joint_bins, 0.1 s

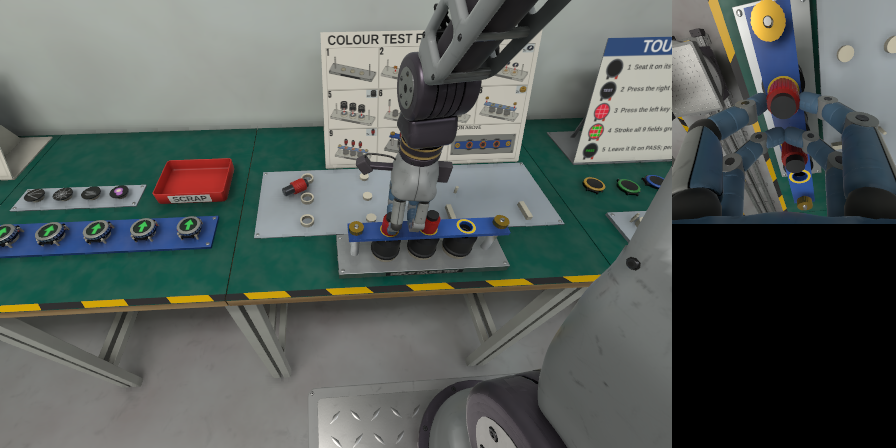R joints -7 12 136 -1 32 17, 646 40 119, 0 -1 -100, 99 -16 0, 25, tips 18 -20 146, 18 20 146, -18 6 141, -18 -5 142. Torso joints 384. Base. Head -4 51. Camera 298 185 546, 63 -4 -78, -7 -100 0

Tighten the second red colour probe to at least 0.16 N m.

127 127 130 127 126 161 21 128 128 128 128 128 128 128 128 128 128 128 128 128 128 128 128 128 128
